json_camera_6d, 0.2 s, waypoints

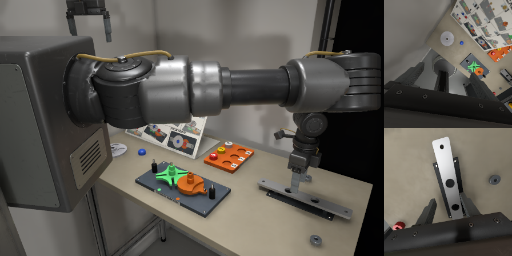R 321 167 840, 1 91 42, 60 -35 72, 58. L -336 -300 932, 2 91 42, 99 5 -16, 110. Base. Camera 586, -2 -91 -42
{"right": {"position": [0.321, 0.167, 0.840], "rotation": [-0.798, -0.245, 0.551, 0.603, -0.346, 0.719], "gripper": 0.058}, "left": {"position": [-0.336, -0.300, 0.932], "rotation": [0.166, -0.422, 0.891, 0.986, 0.050, -0.160], "gripper": 0.110}, "base": [0.000, 0.000, 0.000]}

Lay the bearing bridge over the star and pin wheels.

{"right": {"position": [0.338, 0.179, 0.845], "rotation": [-0.798, -0.239, 0.553, 0.602, -0.352, 0.717], "gripper": 0.058}, "left": {"position": [-0.337, -0.300, 0.932], "rotation": [0.166, -0.421, 0.892, 0.986, 0.050, -0.160], "gripper": 0.110}, "base": [0.000, 0.000, 0.000]}
